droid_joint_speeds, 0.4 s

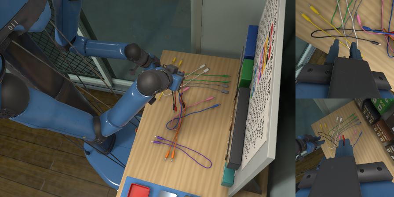R joints -29 14 124 27 -102 -27, 447 106 373, 22 64 -73, 94 -33 0, 3. L joints 2 -37 128 -11 -64 23, 308 261 124, 44 18 -88, 39 -92 0, 30. Torso joints 801. Base. Camera 599 -380 1156, -27 41 -87, 95 28 -16

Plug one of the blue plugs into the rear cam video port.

[-0.46, -0.28, 0.10, -0.46, -0.07, 0.19, 1.00, -0.02, 0.00, 0.00, -0.01, -0.01, 0.02, 0.68, 0.000, 0.000, 0.000, 0.000]
